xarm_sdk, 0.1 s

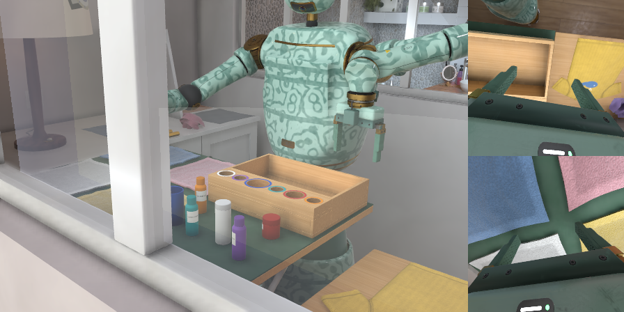R 596 -241 31, 0 0 -100, 0 100 0, 110. L 297 373 164, 0 0 -100, 0 100 0, 110. Base. Camera 1303 1068 517, -62 -73 -30, -76 65 1
right.set_servo_cartesian([596.5, -241.2, 31.4, -180.0, -0.1, -180.0])
right.set_gripper_position(850)
left.set_servo_cartesian([296.7, 372.5, 164.5, -180.0, -0.1, -180.0])
left.set_gripper_position(850)
base.move(0.0, 0.0, 0.0)

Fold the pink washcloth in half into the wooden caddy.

right.set_servo_cartesian([595.9, -241.8, 31.6, -180.0, 0.0, -180.0])
left.set_servo_cartesian([296.1, 372.0, 164.9, -180.0, 0.0, -180.0])
base.move(-32.6, 16.1, 4.7)
